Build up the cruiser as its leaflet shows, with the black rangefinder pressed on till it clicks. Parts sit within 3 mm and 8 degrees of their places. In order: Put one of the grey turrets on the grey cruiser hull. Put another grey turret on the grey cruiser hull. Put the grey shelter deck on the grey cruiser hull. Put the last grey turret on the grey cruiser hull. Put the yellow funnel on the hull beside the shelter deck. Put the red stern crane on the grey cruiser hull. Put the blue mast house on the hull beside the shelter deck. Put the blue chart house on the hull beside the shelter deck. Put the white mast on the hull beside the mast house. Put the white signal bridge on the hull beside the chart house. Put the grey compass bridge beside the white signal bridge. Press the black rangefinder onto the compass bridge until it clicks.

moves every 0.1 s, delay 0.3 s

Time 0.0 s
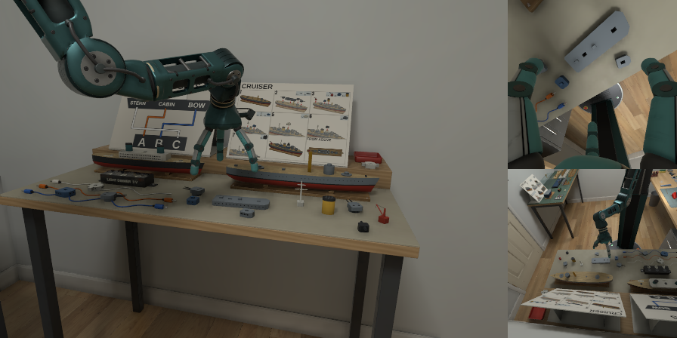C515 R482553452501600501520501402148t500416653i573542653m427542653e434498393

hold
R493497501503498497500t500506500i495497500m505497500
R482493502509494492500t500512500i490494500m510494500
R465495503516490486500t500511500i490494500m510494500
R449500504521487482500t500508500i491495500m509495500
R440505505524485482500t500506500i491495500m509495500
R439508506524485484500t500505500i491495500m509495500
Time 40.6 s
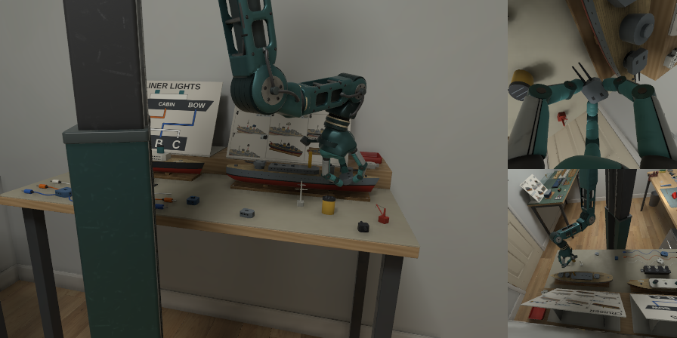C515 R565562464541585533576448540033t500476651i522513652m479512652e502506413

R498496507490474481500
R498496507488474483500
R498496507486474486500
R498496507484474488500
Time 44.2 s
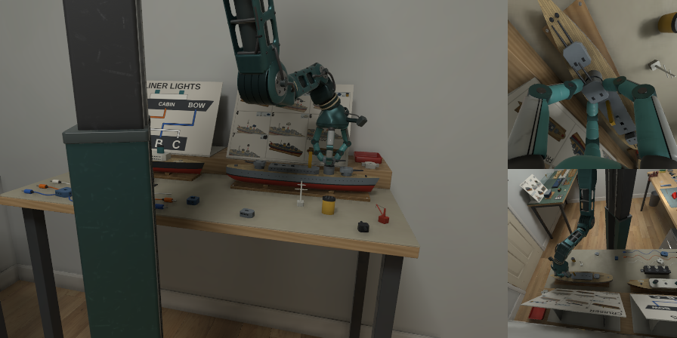C515 R559556489500600500404500472033t500476651i522513652m479512652e506502429

Ri482489491m518492492
Ri482489491m518492492
Rt500509496i486491493m514494494
Rt500503499i495497498m505498498
Rt500499500i501500500m499500500
Rt500499500
Rt500498500i501501500m499501500
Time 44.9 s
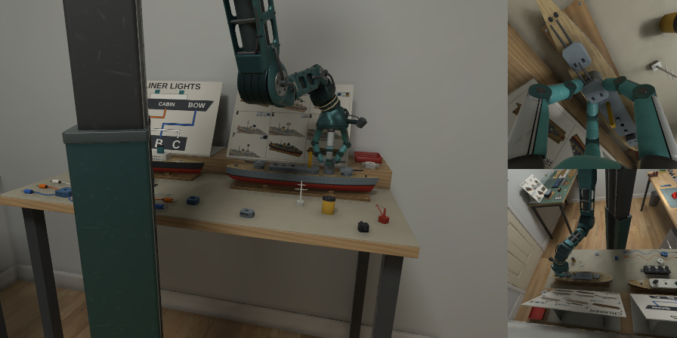C515 R559557489500600500404500472035t500475652i523513652m478513652e506502429

Rt500498500i502501500m498501500
Rt500494500i505503500m494503500
Rt500494500i505503500
Ri503502500
hold
R500498499t500499500
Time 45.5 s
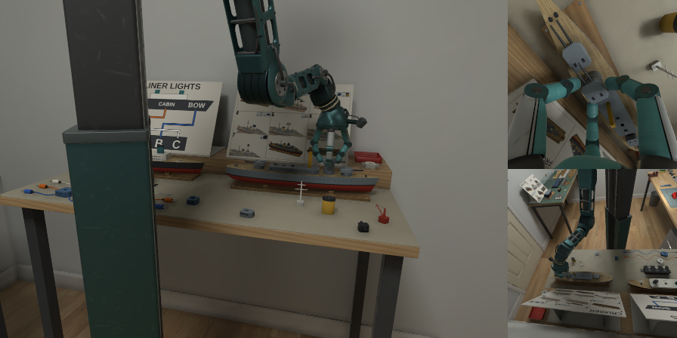C515 R559557489500600500404500472047t500469652i528516652m473516652e506502429

R500488499502501499500
R499479496504501497500
R495483480510500491500
R492493463515501486500
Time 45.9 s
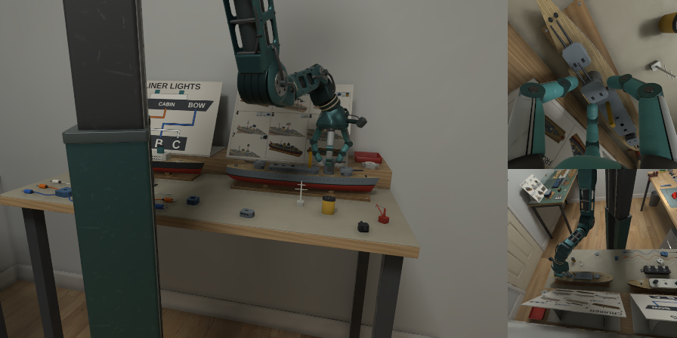C515 R559555489500600502404501473050t500467652i529517652m471517652e506502428

R490502456519502481500
R490507457520502479500
R490510461515501483500
R491512465507501490500
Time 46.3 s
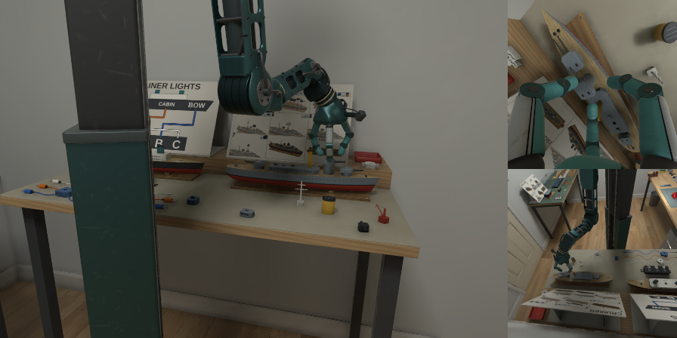C515 R557551477520596521406524477050t500467652i529517652m471517652e492507407

R493515467496502501500
R495517467487502510500
R496518469482502518500
R496520472480501523500
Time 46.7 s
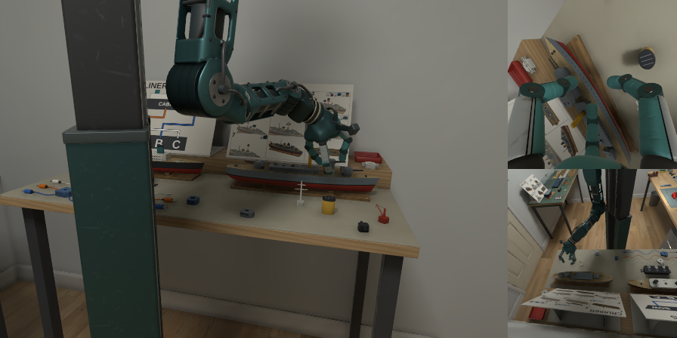C515 R553555461533589530410539483050t500467652i529517652m471517652e478505389

R497519481483500520500
R499517490488500514500
R500511496494500508500
hold
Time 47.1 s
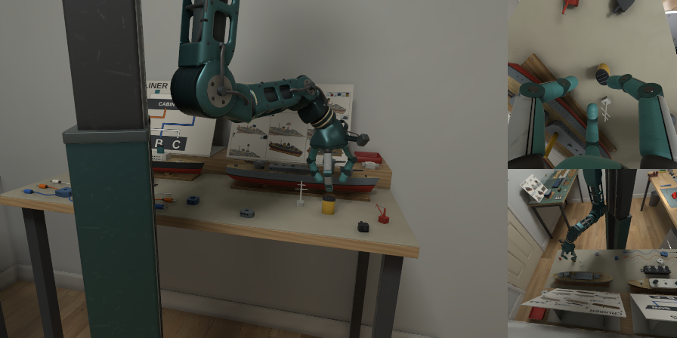C515 R551564449507600505403508478050t500467652i529517652m471517652e482506397

hold
hold
R499505500
R500511500500499500500
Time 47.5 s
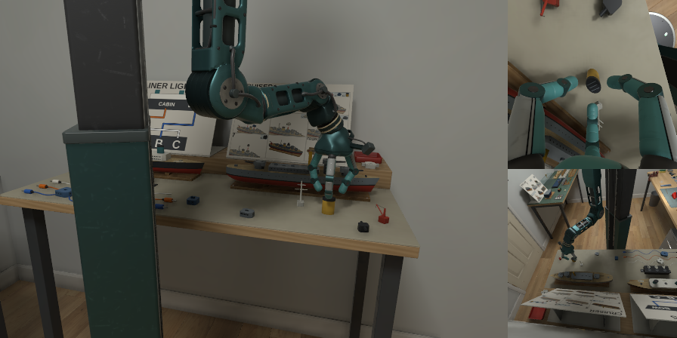C515 R551567448499600500403499478050t500467652i529517652m471517652e485507400

R500515500
R500516500
R500515500
R500512500
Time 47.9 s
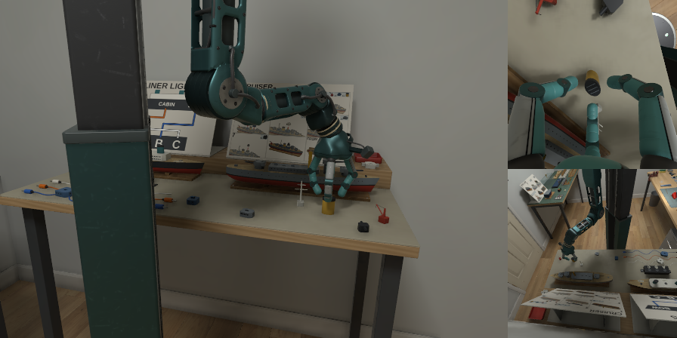C515 R551570448499600500403499477050t500467652i529517652m471517652e485507400

R500506500
hold
R500500500
hold
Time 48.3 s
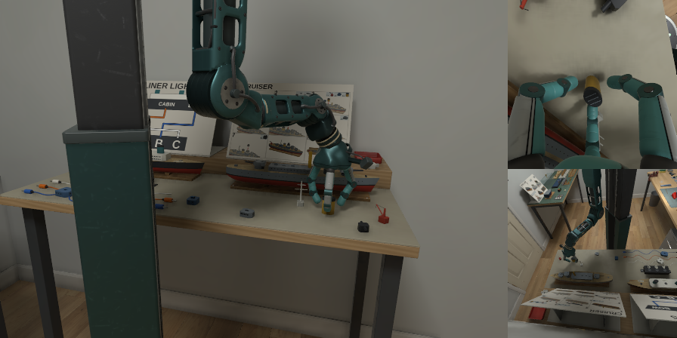C515 R551575448499600500403500477050t500467652i529517652m471517652e485507400

Rt500501500i498499500m502499500
Rt500507500i494496500m507496500
Rt500511500i491495500m510494500
Rt500511500i491495500m510494500
Rt500511500i490494500m510494500
Rt500506500i491495500m504497500
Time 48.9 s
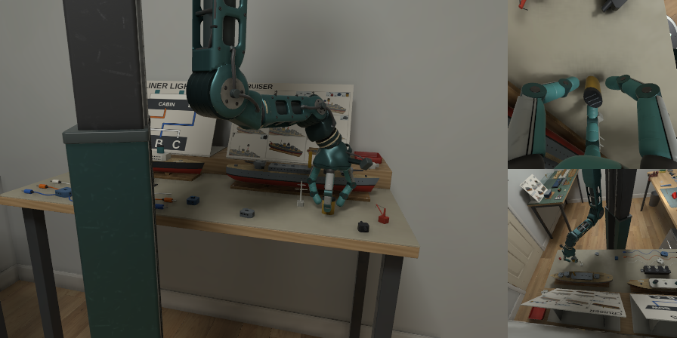C515 R551576448500600500403500477038t500473652i524514652m477513652e485507400

Rt500501500i501500500
Rt500504498i494497496m507496496
Rt500509495i488493492m514492492
Rt500511494i484491491m516491491
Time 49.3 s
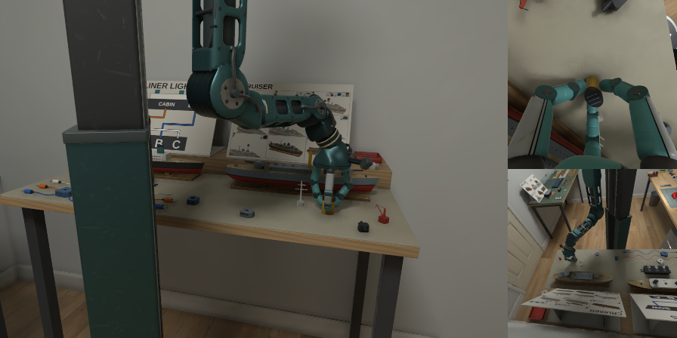C515 R551575448500600500403500477024t500480653i518510653m483510653e485507400

R500498500500500499500t500511495i485491492
R500488500502500497500
R499476500504500494500i484491492
R498464503508499489500
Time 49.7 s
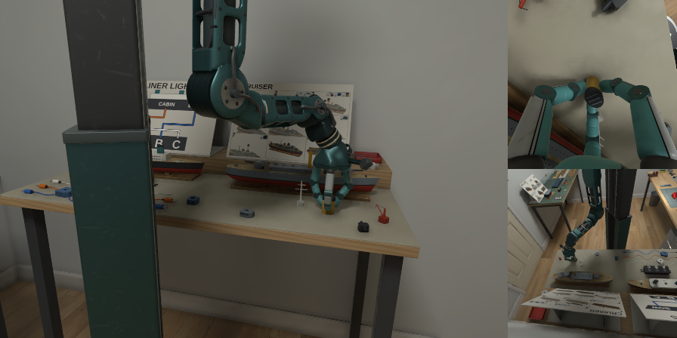C515 R551575448500600500403500477021t500482651i518510652m485509652e485507400

R497457508511499485500t500511495i483490491m516491491
R495457513511499487500
R495462519510499490500
R495468524511499492500
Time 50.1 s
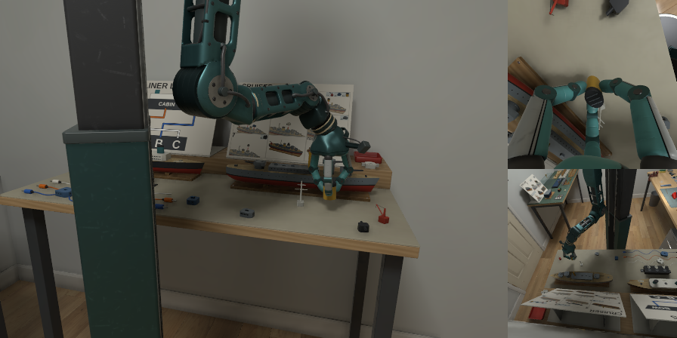C515 R550561450515598511404517477021t500482651i518510652m485509652e478505392

R494473527512499492500
R492478528514499491500
R490482529516498491500
R489486530515498493500
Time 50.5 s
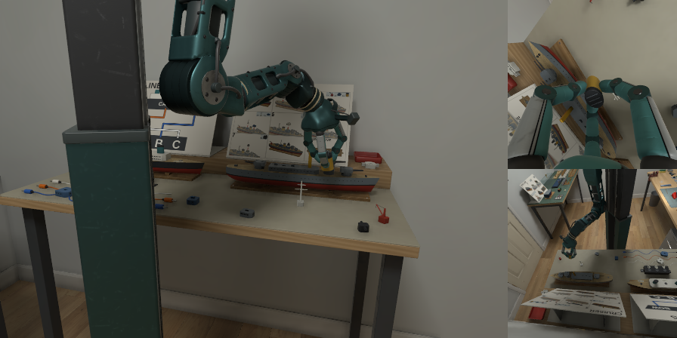C515 R548546460528592527408534480021t500482651i518510652m485509652e478504387

R488490531512498497500
R488494534505498503500
R487499536497498509500
R484505538488498514500
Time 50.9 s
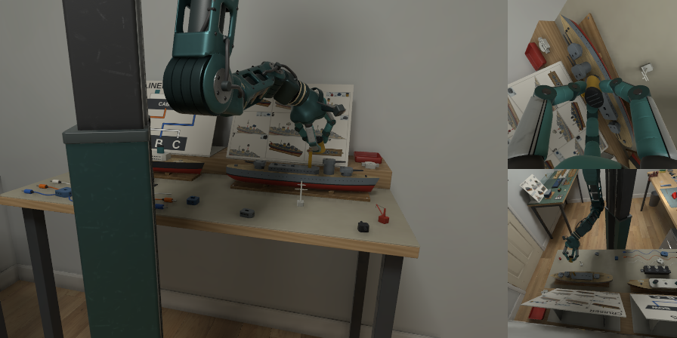C515 R544539473536581546413547486021t500482651i518510652m485509652e481504384

R482512538480498517500
R483521532475498518500
R487526525473498517500
R493525514478499513500
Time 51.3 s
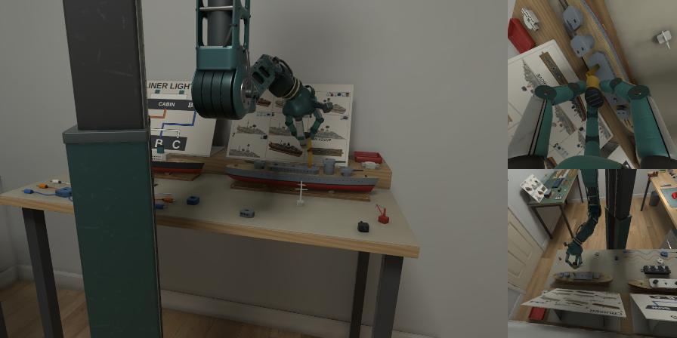C515 R537542489519592533406527478021t500482651i518510652m485509652e490507404

R497520506485499508500
R499512500
R500503499498500501500
hold
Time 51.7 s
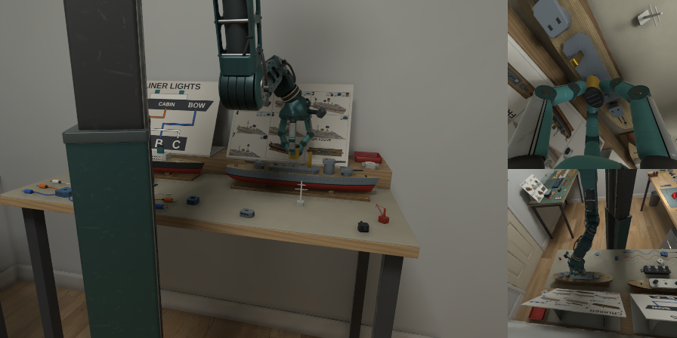C515 R532553495500600501404501472021t500482651i518510652m485509652e497504426

hold
R501502501502500499500m517492492
R501503501m517492492
R500503501502499500500m516492491
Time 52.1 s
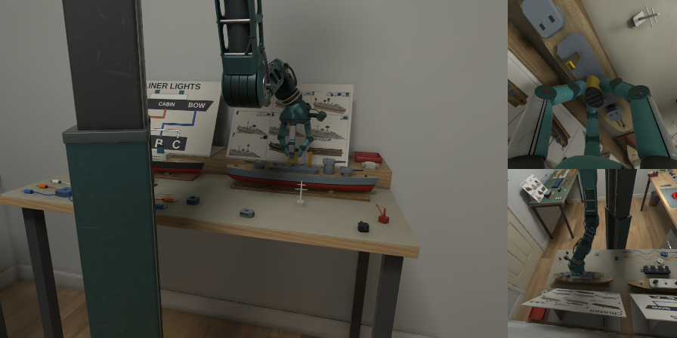C515 R532553495499600500404499472021t500482651i518510652m485509652e497504427

R500503500m517492491
R500503499500500500500i483489491m517492491
R500504500m516492491
R500504501m516492491
